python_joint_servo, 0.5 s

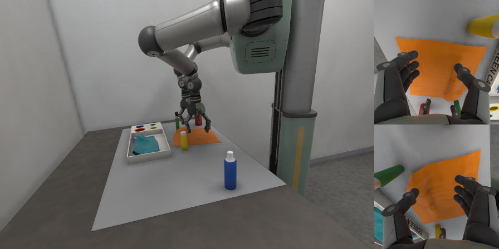R joints 90 46 -122 121 -64 -13 -21, 370 -229 74, -7 -1 -100, -100 -5 7, 74, tips 0 -47 145, 23 45 147, 0 45 146, -23 45 147. L joints 84 -6 -114 106 -69 -11 35, 306 -75 74, -2 0 -100, 97 24 -2, 74, tips 0 47 145, 23 -45 146, 0 -45 146, -23 -45 147. Torso joints 763. Base. Camera 184 838 394, 18 -94 -30, -98 -17 -8
right.servo_j([1.565, 0.796, -2.126, 2.113, -1.116, -0.223, -0.369])
right.gripper.move(0.074)
right.move_thumb(0.000, -0.047, 0.145)
right.move_index(0.023, 0.045, 0.147)
right.move_middle(0.000, 0.045, 0.146)
right.move_ring(-0.023, 0.045, 0.147)
left.servo_j([1.463, -0.108, -1.982, 1.848, -1.206, -0.192, 0.607])
left.gripper.move(0.074)
left.move_thumb(0.000, 0.047, 0.145)
left.move_index(0.023, -0.045, 0.146)
left.move_middle(0.000, -0.045, 0.146)
left.move_ring(-0.023, -0.045, 0.147)
torso.move(0.763)
base.move(0.000, 0.000, 0.000)

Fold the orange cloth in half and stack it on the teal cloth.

right.servo_j([1.573, 0.893, -2.167, 2.205, -1.086, -0.322, -0.575])
right.gripper.move(0.075)
right.move_thumb(0.000, -0.048, 0.145)
left.servo_j([1.463, -0.107, -1.982, 1.849, -1.205, -0.193, 0.607])
left.gripper.move(0.075)
left.move_thumb(0.000, 0.048, 0.145)
left.move_index(0.023, -0.046, 0.146)
left.move_middle(0.000, -0.046, 0.146)
left.move_ring(-0.023, -0.046, 0.147)
